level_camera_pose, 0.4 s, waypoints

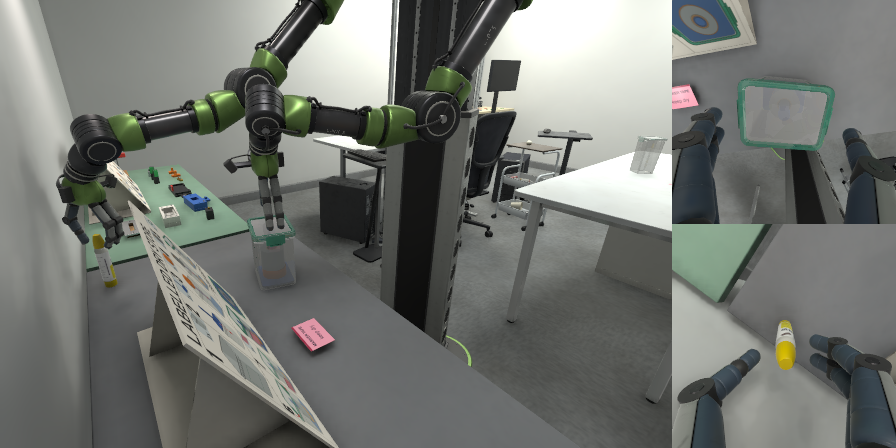R -545 335 712, 0 100 0, 98 0 -18, 54, tips 0 -35 145, 12 36 147, -12 36 147. L -156 283 744, 0 100 0, -34 0 94, 126, tips 0 75 145, 12 -74 147, -12 -74 147. Base. Camera 457, 0 39 92, 100 1 0
R364584428500600500598500482054t500500500i500500500m500500500 L461571436500600500466500594126t500500500i500500500m500500500 B500500500

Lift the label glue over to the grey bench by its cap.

R364584428500600500598500482025t500513499i500488499m500488499 Li500500499
